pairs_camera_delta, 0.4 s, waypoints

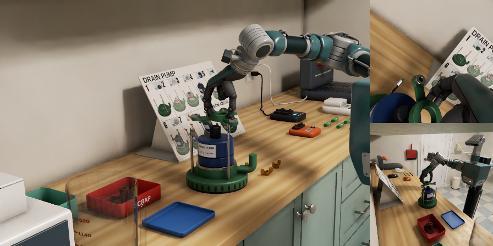R 99 -30 1427, 3 97 25, -76 -14 64, 48, tips 15 16 124, 24 79 125, 6 79 125, -10 43 56, -22 42 51. Camera 523, -3 -97 -25

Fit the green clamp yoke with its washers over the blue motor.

position x=-15 y=+9 z=-23 rotation rx=-0.4 ry=+0.4 rz=+0.5 grip=-14 thumb thumb_x=+2 thumb_y=+25 thumb_z=-5 index index_x=-1 index_y=-14 index_z=-2 middle middle_x=-1 middle_y=-13 middle_z=-3 ring ring_x=+0 ring_y=+0 ring_z=+0 little little_x=+0 little_y=+0 little_z=+0
